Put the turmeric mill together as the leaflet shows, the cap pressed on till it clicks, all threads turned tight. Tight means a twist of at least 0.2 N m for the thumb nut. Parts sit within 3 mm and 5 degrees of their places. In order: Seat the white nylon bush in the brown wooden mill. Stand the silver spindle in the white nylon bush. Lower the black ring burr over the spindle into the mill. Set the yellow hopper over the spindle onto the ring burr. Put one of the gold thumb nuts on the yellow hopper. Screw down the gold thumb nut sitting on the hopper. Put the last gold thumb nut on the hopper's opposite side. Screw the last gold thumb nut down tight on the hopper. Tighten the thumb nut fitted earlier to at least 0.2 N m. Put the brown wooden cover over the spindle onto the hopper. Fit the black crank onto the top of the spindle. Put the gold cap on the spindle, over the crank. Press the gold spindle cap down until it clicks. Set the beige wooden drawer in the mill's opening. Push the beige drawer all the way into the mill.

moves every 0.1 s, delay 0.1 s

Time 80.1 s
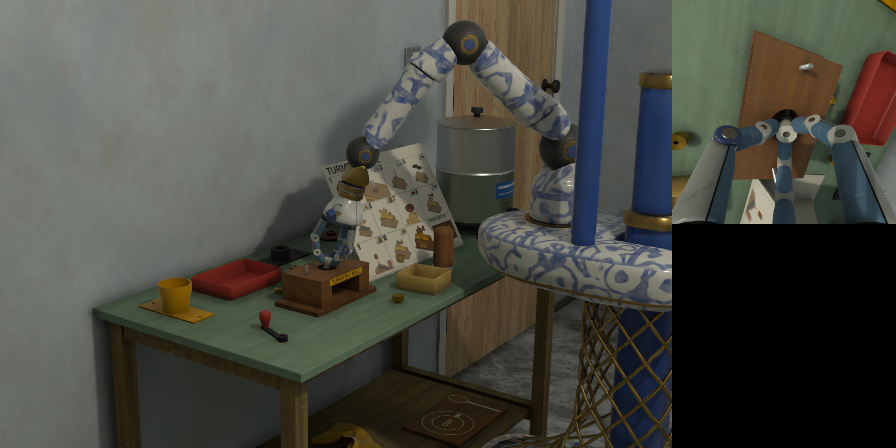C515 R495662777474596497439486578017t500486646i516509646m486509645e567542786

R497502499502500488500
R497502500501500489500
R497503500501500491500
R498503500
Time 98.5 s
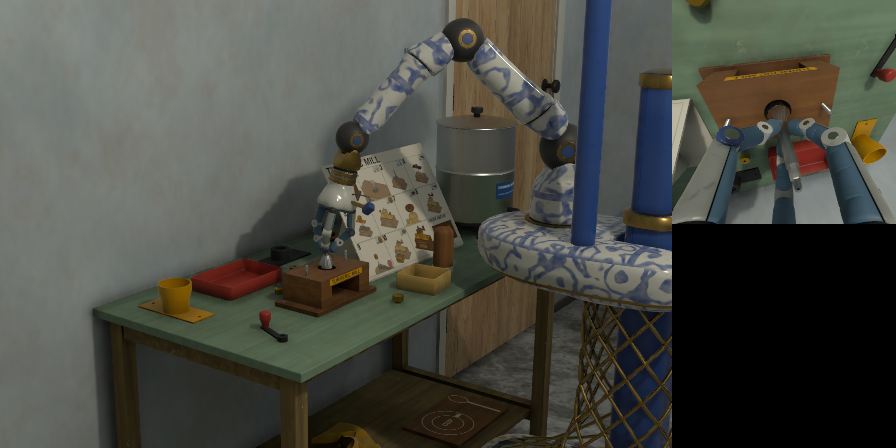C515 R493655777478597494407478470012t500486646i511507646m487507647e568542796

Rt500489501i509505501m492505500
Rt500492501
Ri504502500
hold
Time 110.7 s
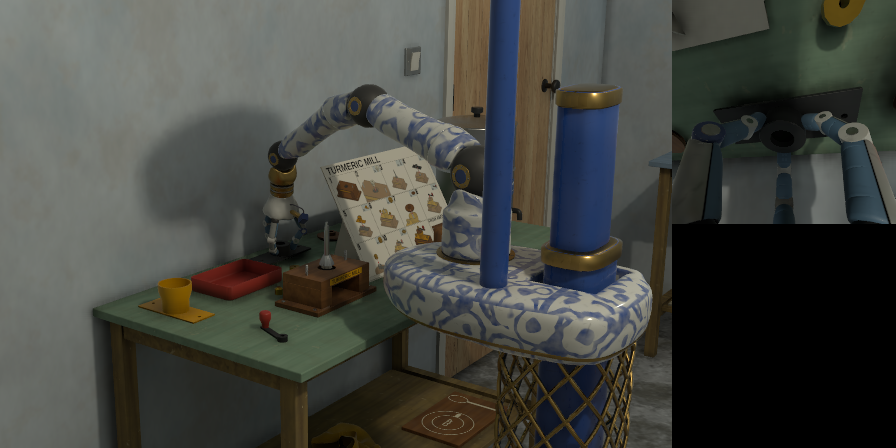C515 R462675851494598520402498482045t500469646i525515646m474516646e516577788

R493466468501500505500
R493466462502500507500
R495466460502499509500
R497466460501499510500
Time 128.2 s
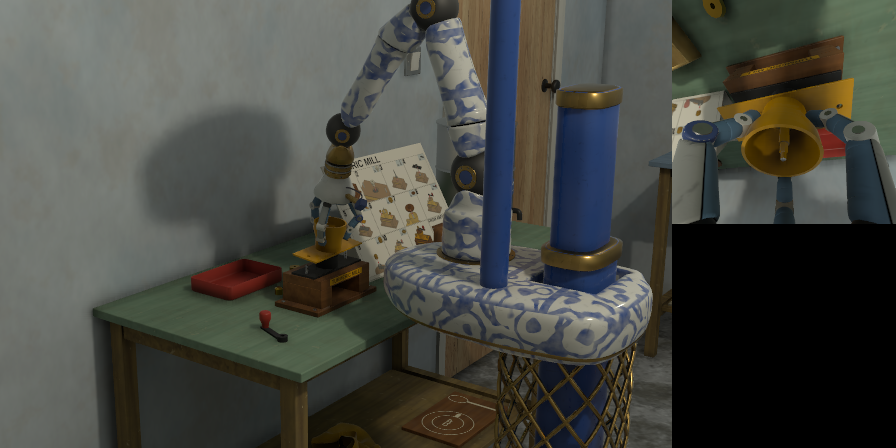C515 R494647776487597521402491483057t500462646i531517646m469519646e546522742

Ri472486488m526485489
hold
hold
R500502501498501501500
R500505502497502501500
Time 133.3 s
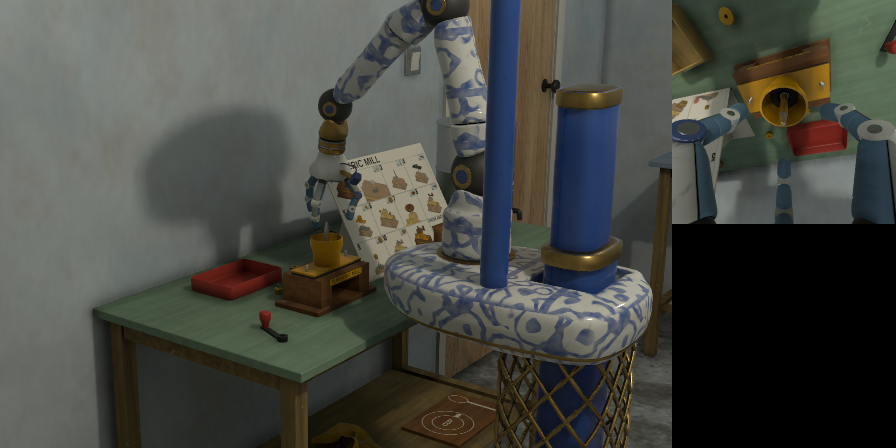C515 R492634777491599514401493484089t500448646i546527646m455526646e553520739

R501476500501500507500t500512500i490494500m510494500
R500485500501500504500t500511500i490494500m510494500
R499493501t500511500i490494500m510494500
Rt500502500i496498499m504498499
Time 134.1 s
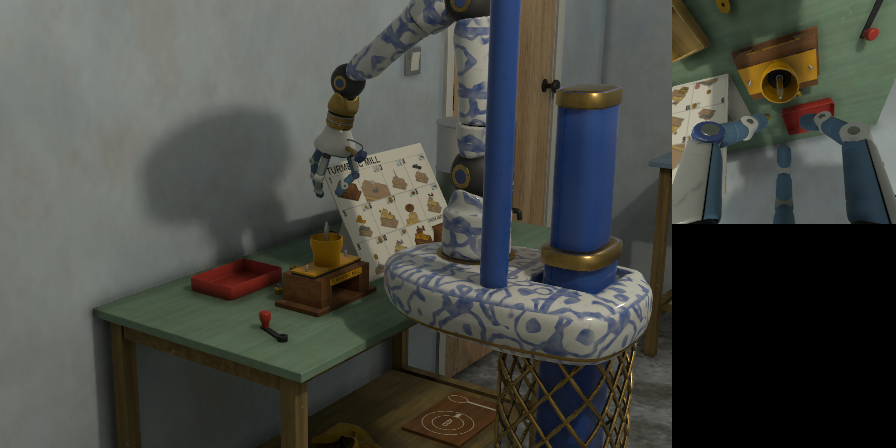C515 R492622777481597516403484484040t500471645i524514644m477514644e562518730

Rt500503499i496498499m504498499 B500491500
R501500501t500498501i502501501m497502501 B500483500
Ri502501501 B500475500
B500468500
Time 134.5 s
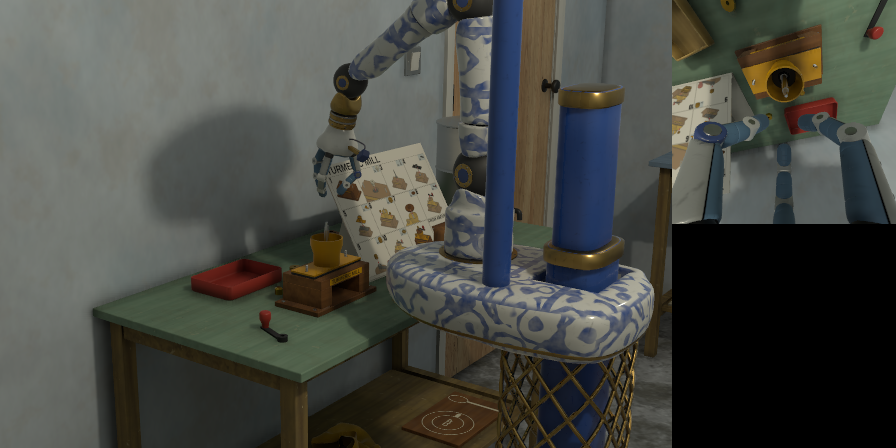C515 R494622780481597516403484484038t500472645i523513645m477513645e564518733

B500462500
B500457500
B500453500
B500449500
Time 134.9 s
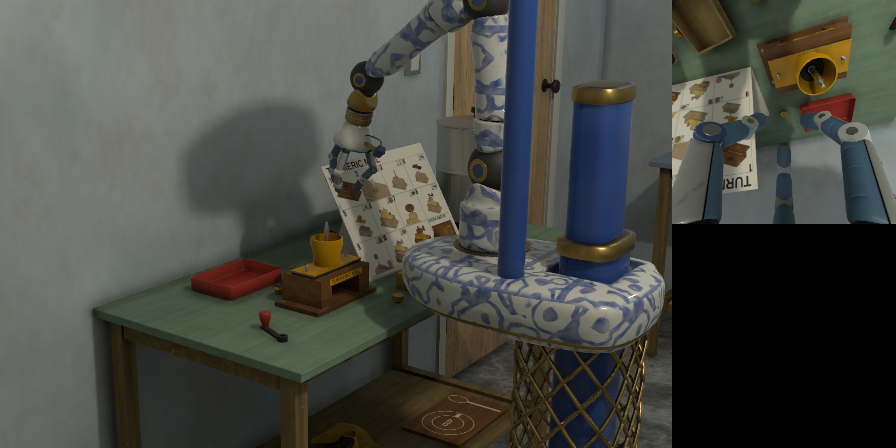C515 R504622793481597516403484484044t500470646i526515646m474515646e574518746

B499446500
B499444500
B500444500
B500444500
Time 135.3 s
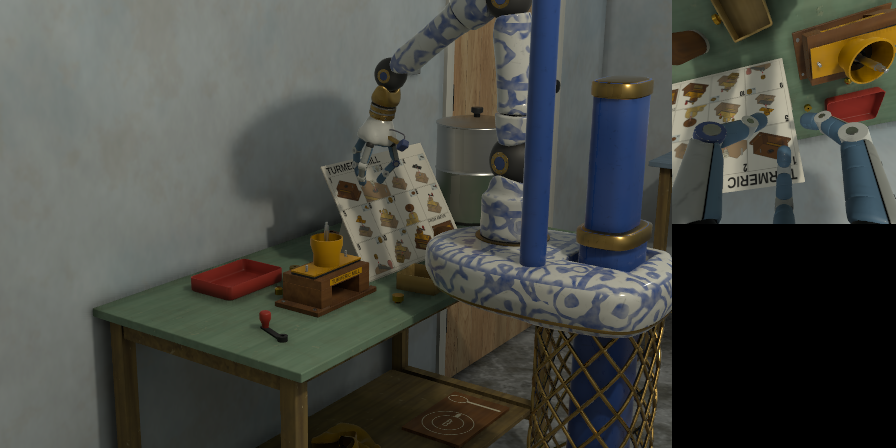C515 R519622812481597516403484484044t500470646i526515646m474515646e588518765

B500446500
B500449500
B500452500
B500456500
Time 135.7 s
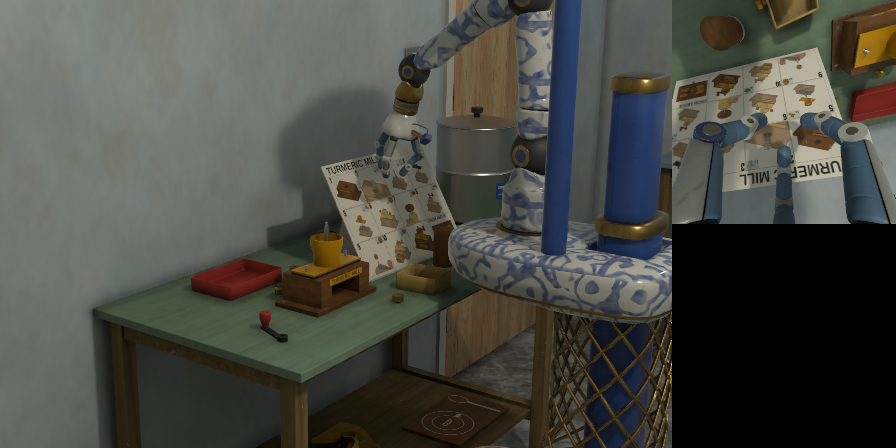C515 R533622831481597516403483484044t500470646i526515646m474515646e603518784

B500462500
B500469500
B500476500
B500483500
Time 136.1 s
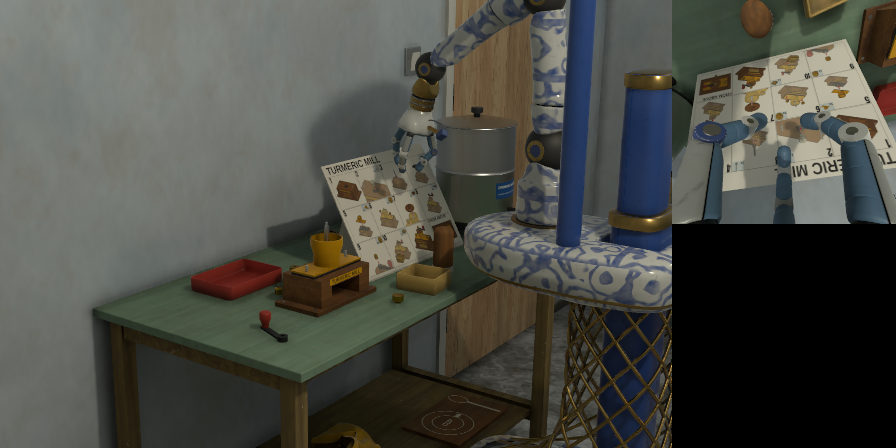C515 R543622845481597516403483484044t500470646i526515646m474515646e613518798

B500491500
hold
hold
hold
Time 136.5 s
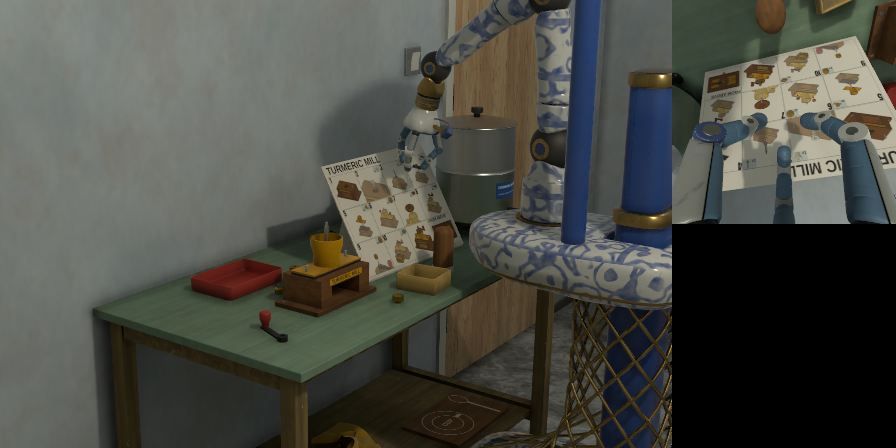C515 R546622849481597516403483484044t500470646i526515646m474515646e616518802

hold
R498504492t500501500i499499500m501499500
R496510483499501500500t500502500i497498500m502499500
R490516471498501501500t500509498i489493496m511494497
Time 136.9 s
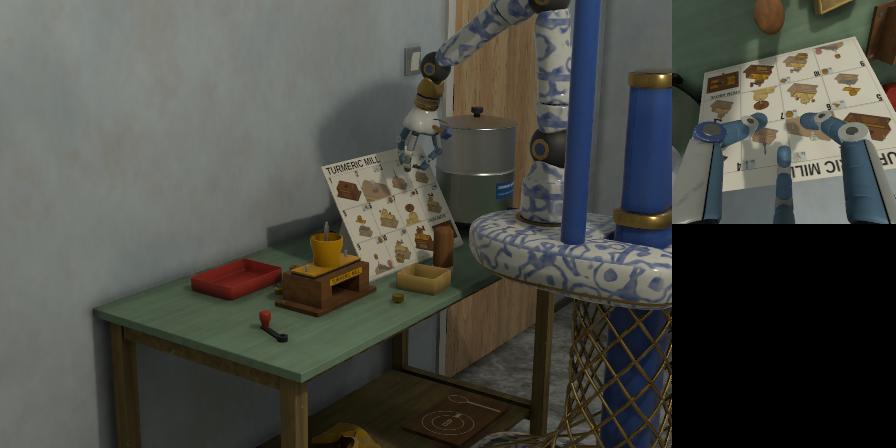C515 R545623847481597516403484484044t500470646i526515646m474515646e615518802

R484519461496501503500t500501500i498499500m501499500
R480520457495502504500t500508497i490494496m510494496
R478520456494502505500t500497501i505503502m496502502
R477520455494502506500
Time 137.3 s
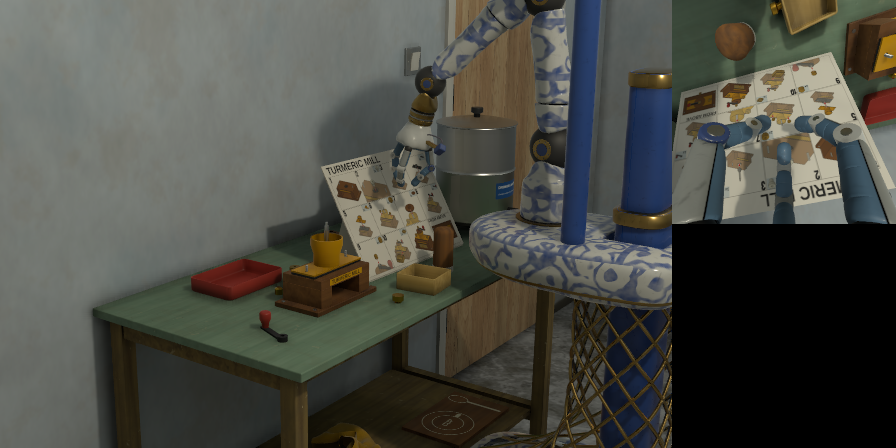C515 R539630832478597512403480487030t500475645i519511645m480512645e612518803

R478519454493503506500
R482519453493503504500
R487521452494503502500
R493523452494503500500
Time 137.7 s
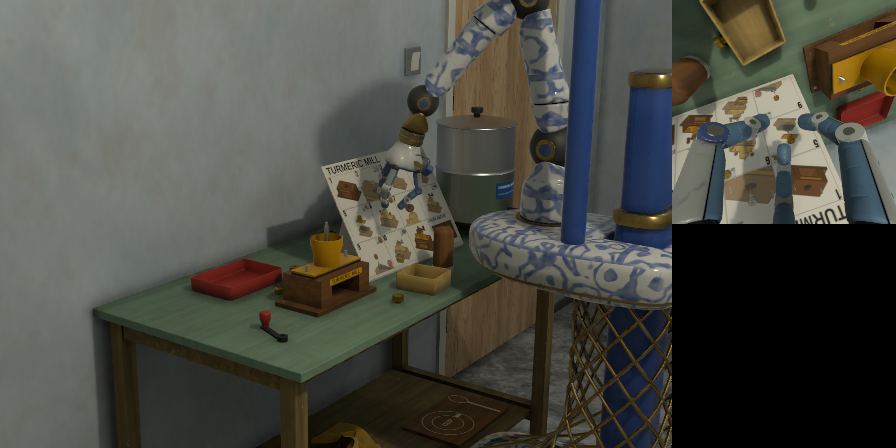C515 R530639812472596504404472494038t500473646i524513646m477514647e603520806

R499524451494503498500
R504525452496503495500
R508527454497503492500
R509530457498503490500
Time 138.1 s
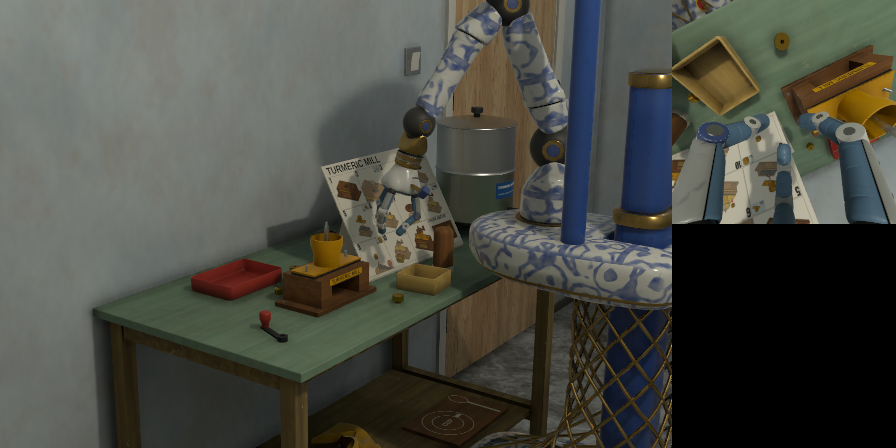C515 R529649790475597499403475500039t500473646i524514646m476514647e591523802

R509533461499502490500
R508534470499502492500
R506533479499502494500
R503525490
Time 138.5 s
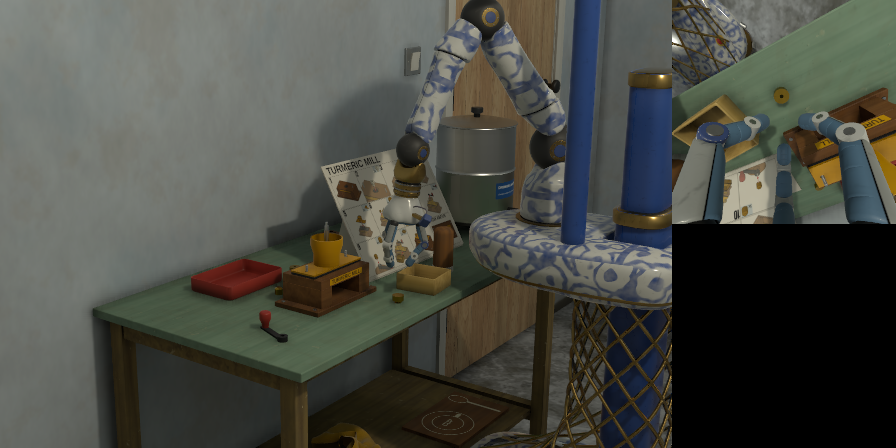C515 R533664774489599498401489504039t500473646i524514646m476514647e576531793

R501515497
R501506500
R500502500
hold
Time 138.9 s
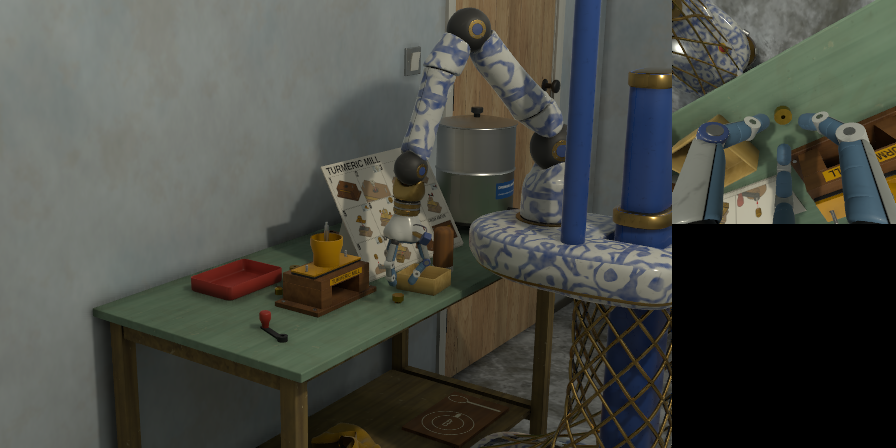C515 R534672771492600498400492505039t500473646i524514646m476514647e570536790

hold
hold
R500505500
R499511500
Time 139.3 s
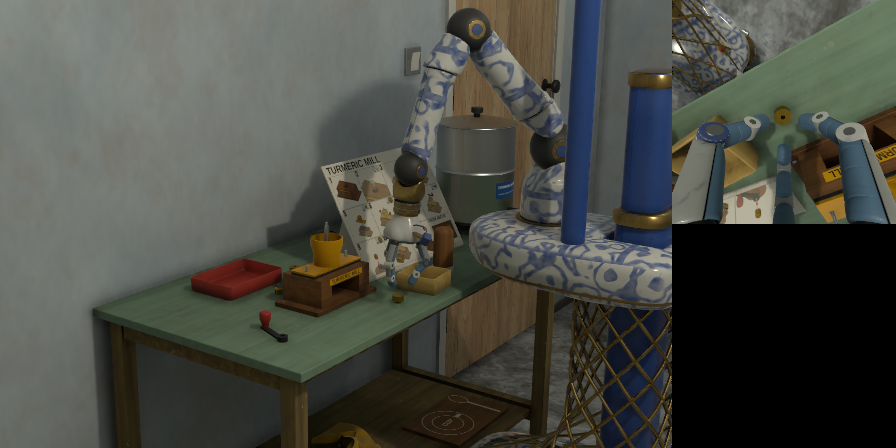C515 R534672771491600498401492505039t500473646i524514646m476514647e570536790

R499518500
R499522500
R500518500
R500510500
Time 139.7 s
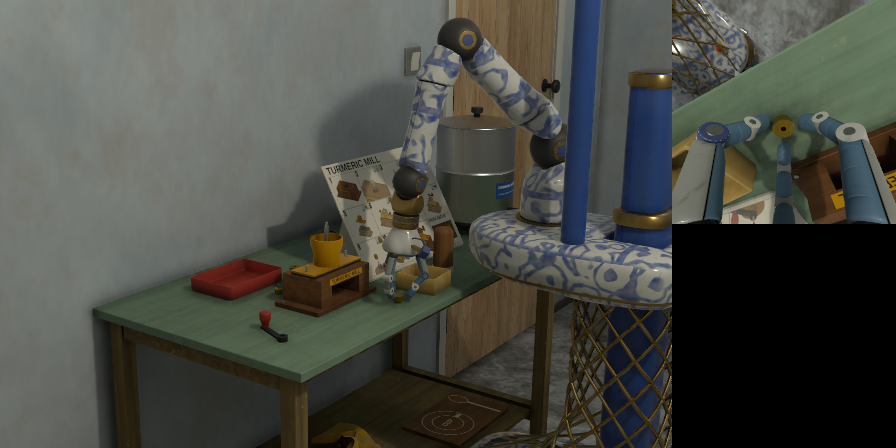C515 R533680771492600497400492505039t500473646i524514646m476514647e565541786

hold
hold
R500500500
Rt500504500i496498500m504497500
hold
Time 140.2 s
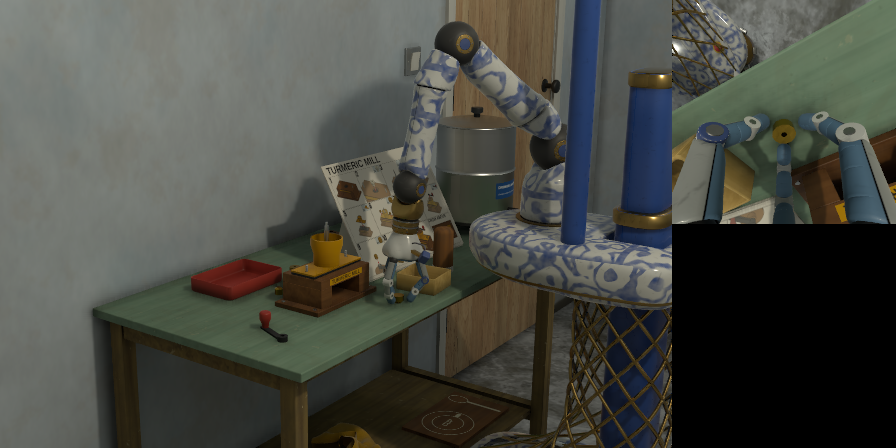C515 R533682771492600497400492506039t500473646i524514647m476514647e563543785

Rt500504500i496498500m505497500
Rt500504500i496498500m505498500
Rt500504500i496498500m505498500
Rt500504500i496498500m505497500
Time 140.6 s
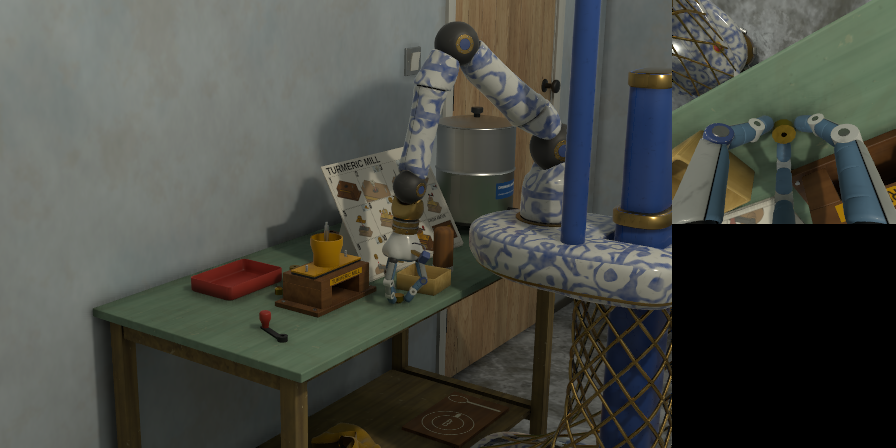C515 R533682771492600497400492506027t500478646i519511647m482510647e563543785

Rt500504500i496497500m505497500
Rt500502499i497498498m503498498
Rt500506497i491495495m509495495
Rt500509496i488493494m512493493
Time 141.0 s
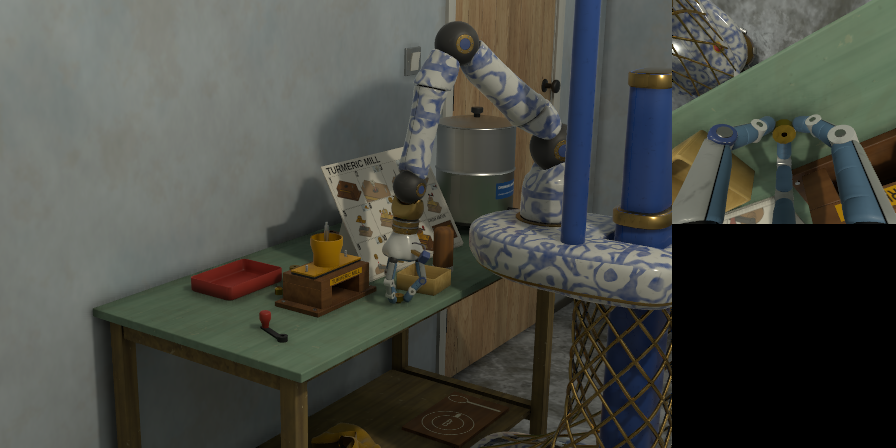C515 R533682771492600497400492506023t500480647i517510647m485509647e563543785

hold
hold
R500490500
R498480499
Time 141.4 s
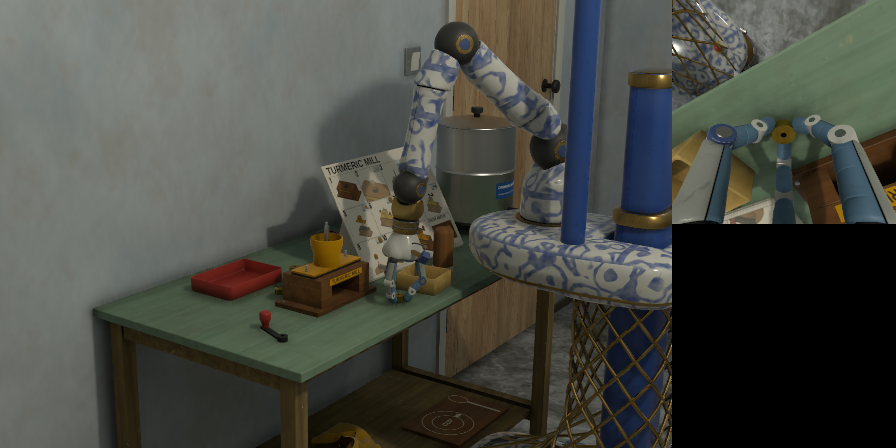C515 R533682771492600497400492505021t500480646i516509646m485509646e563543785

R492468496499500503500
R484458492497501507500t500509496i489494494
R477456488496501510500t500510495i487493493m513492493
R473459485496501510500t500512494i485492492m515491491
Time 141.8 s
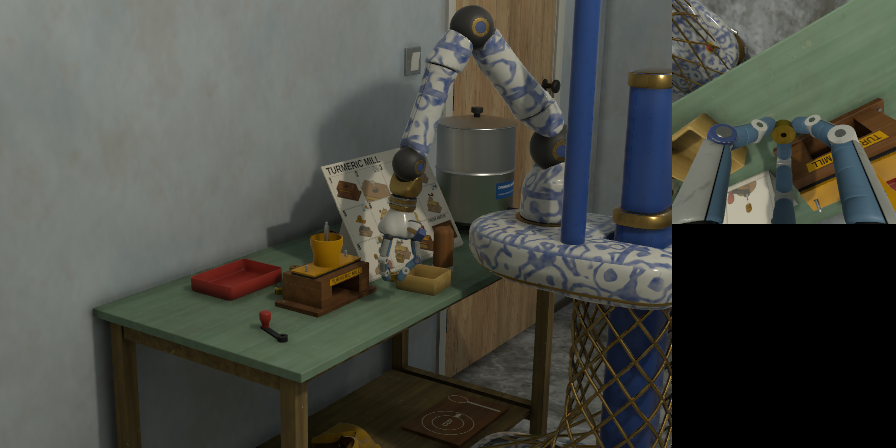C515 R528666768484599495401485507021t500480646i516509646m485509646e572535789

R469461484497502508500i485491492
R466462484498502506500
R463465483
R459468485499501501500
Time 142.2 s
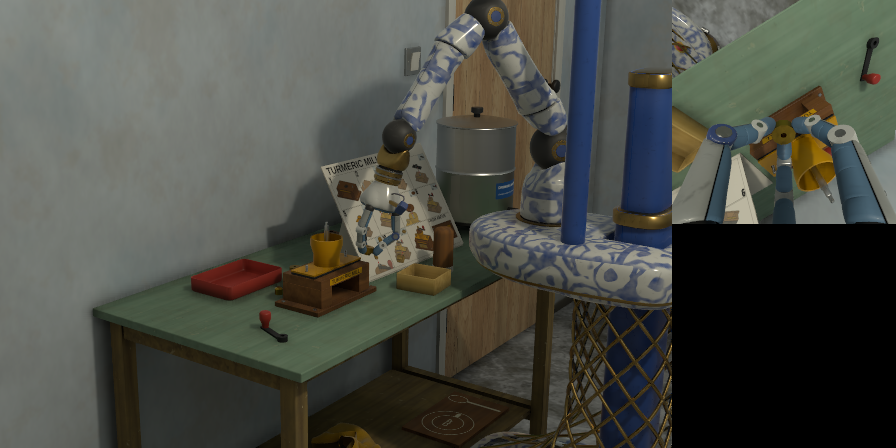C515 R514649761474596492404474510021t500481646i516509646m486509646e579529791

R455475491500502497500
R453483497502502493500
R453497504503501491500
R457510510503501490500
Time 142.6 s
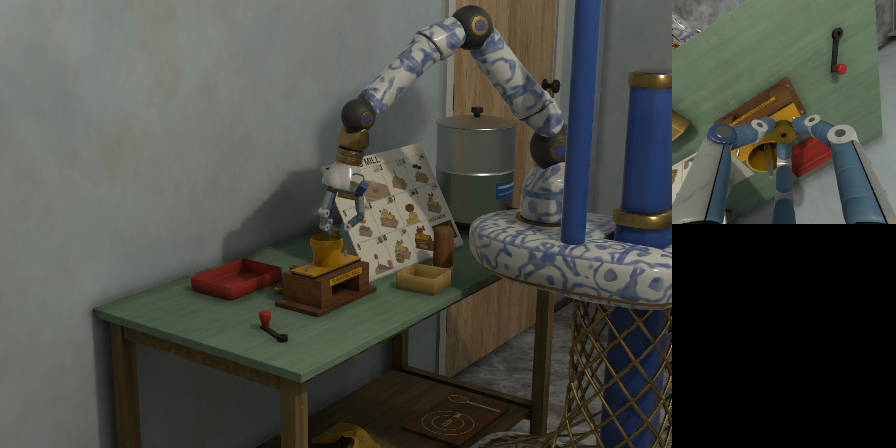C515 R494640758481598494402481511021t500481646i516509646m486509646e571535792

R467521512503501492500
R479527510502500495500
R491523505
R497515502
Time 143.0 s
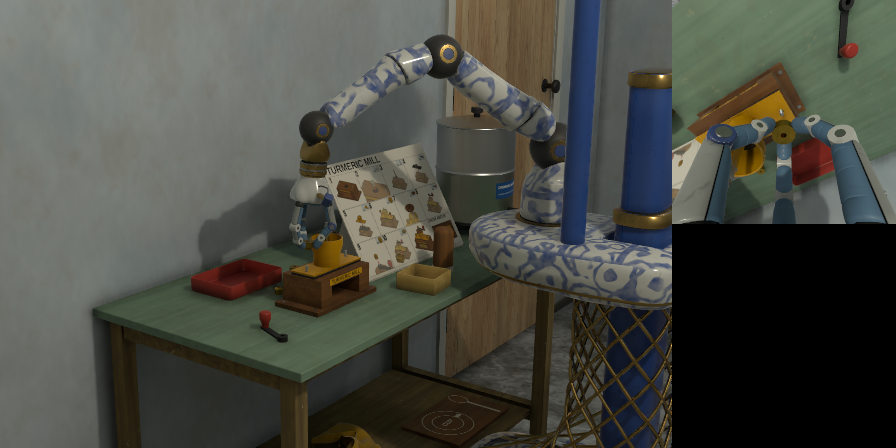C515 R482649763492600498401493512021t500481646i516509646m486509646e556550791

R500507500
Rt500508497i490494495m510493495
hold
hold
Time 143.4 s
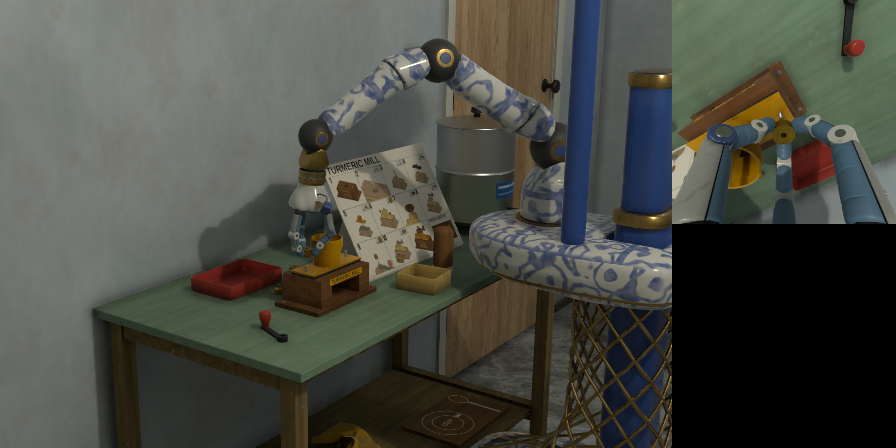C515 R482652763492600498401492512021t500480646i516509646m485508646e554553791

Rt500509496i490495495
R500500500
hold
hold
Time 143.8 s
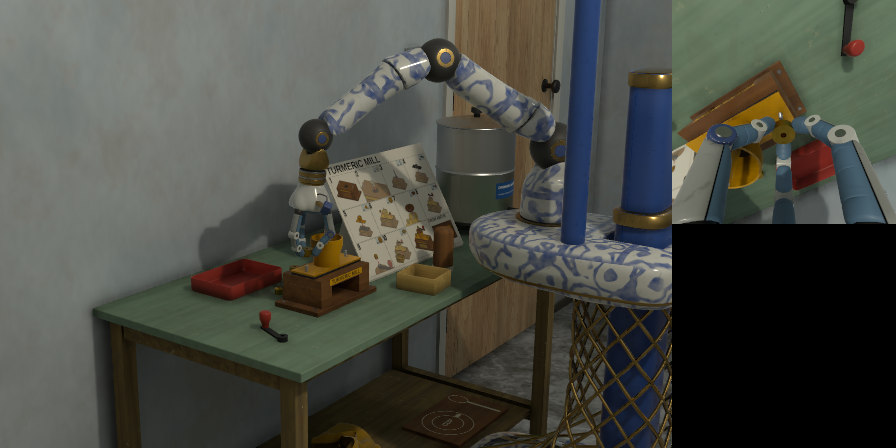C515 R482652763491600498401492512021t500480646i516509646m485508646e554552791

hold
R500505500501501498500
R500511500501501496500
R500511500501500497500e493510502
R500507501
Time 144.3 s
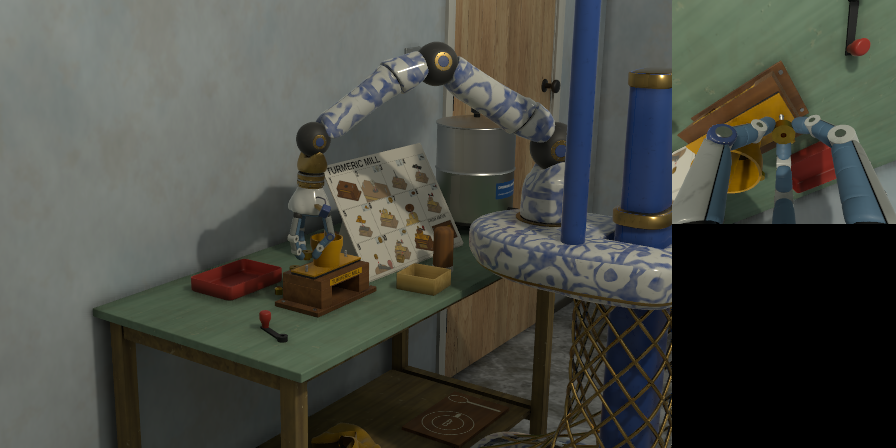C515 R482655763495600499401495513021t500480646i516509646m485508646e552555790

R500505501
R500505500
R500507500
R500508500
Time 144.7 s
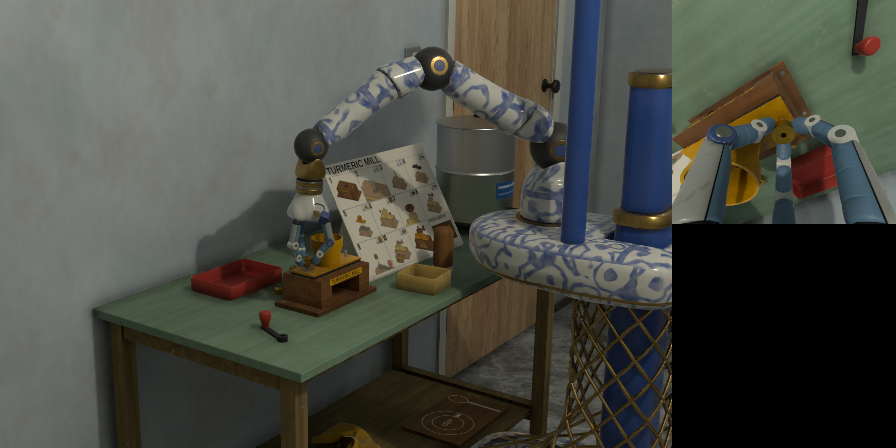C515 R482658763495600499401496512021t500480646i516509646m485508646e551557791

R500505500
hold
Rt500510496i490494495m511493494
Rt500509496
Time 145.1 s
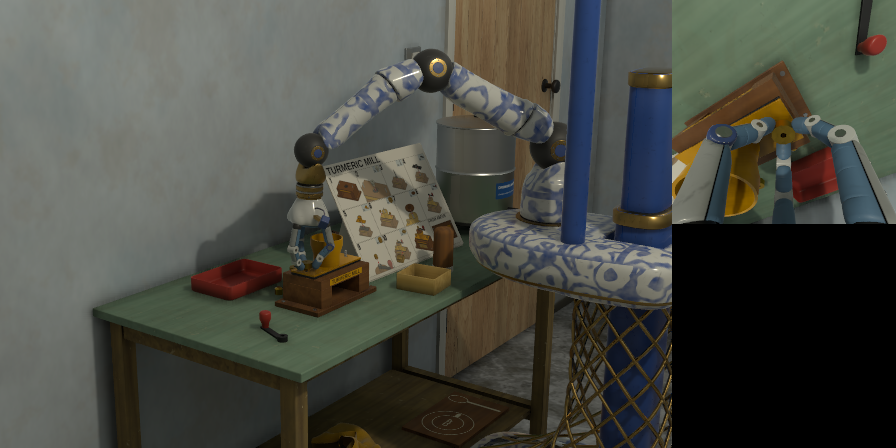C515 R482660763495600499401495512023t500480646i517509646m484509647e550558791

Rt500507497i493495497m508495496
Rt500502499i498498499m503498499
Rt500499500i500501500m499500500
Rt500499500i501501500m499501500
Rt500498500i501501500m498501500
Rt500498500i502501500m498501500
Rt500495500i505503500m494503500
Rt500492500i508505500m491506500
Ri507504500m492505500
Rt500496500
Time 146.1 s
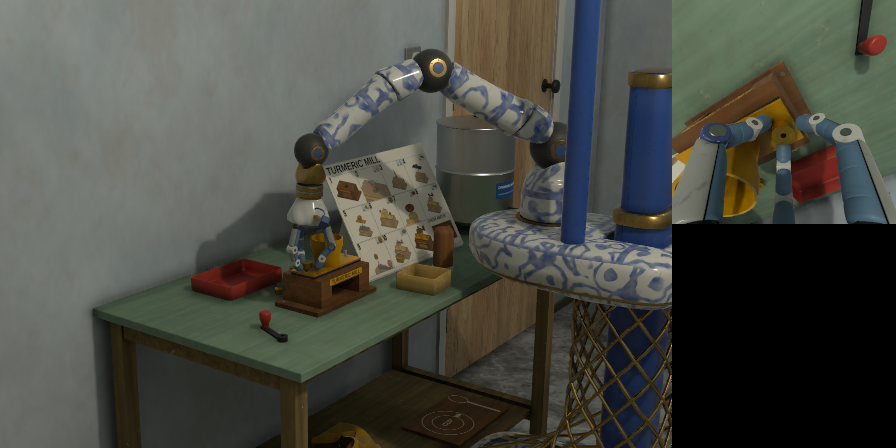C515 R482660763495600499401495512035t500473646i522513646m478512647e550558791

hold
hold
R500500500500501500500
R500500500500506499500
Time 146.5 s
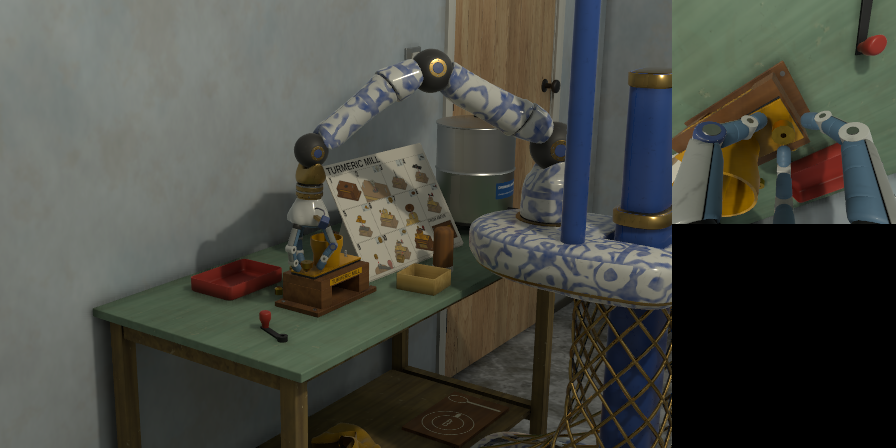C515 R482660763495600499401495512045t500469646i526515646m473515647e550558791

R501500500500512497500
R501501499501516497500
R500500501501515497500
R501500509500509498500
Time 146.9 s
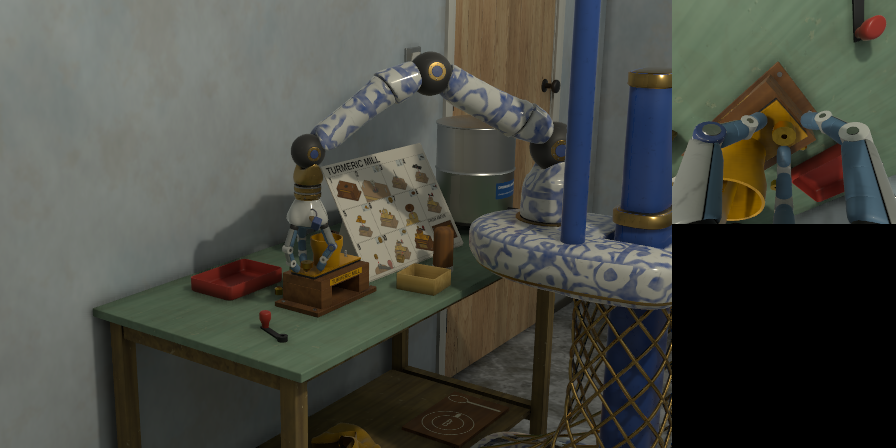C515 R482660763499600500405499530045t500469646i526515646m473515647e550559789

R500500517
R489499517
R480499512
R488501501
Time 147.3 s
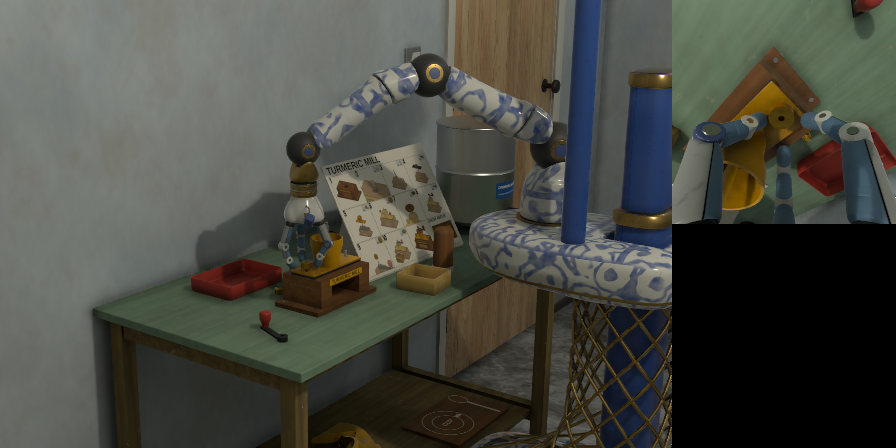C515 R479660769500600500406500535045t500469646i526515646m473515647e549561791

R501500489
R502499481
R495500478
R487500482
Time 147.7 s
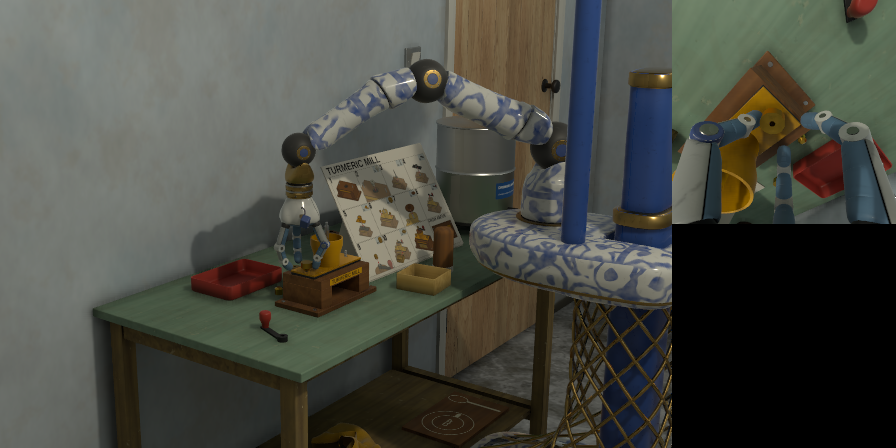C515 R478660765501600500406501535049t500464647i526515646m473515647e547564790

R485500489t500506499
R499500490t500507499
R516500491t500507499
R522498510t500502500
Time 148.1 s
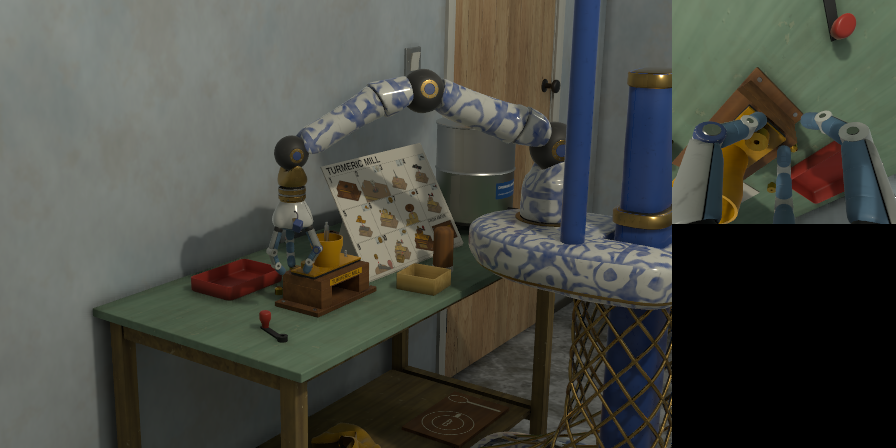C515 R476661759501600500406500535045t500470647i526515646m473515647e546568785

R518499531t500499500
R499500531t500498500
R484500517t500498500
R489500500
